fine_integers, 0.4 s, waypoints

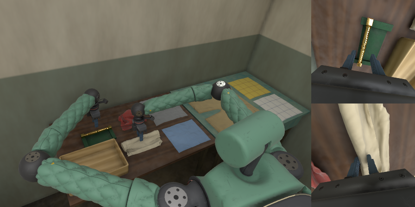R 690 169 28, -18 -3 -98, -97 -15 18, 23. L 823 425 106, 0 1 -100, -99 -14 0, 44. Camera -224 486 1073, 72 -32 -62, -35 -93 7
68993,16919,2759,22702,-19542,-1766,2340,82282,42527,10560,-23751,20525,77,4362

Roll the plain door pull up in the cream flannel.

69654,16954,2787,20774,-17920,-4351,1463,82224,42545,10557,-23823,20541,44,4362
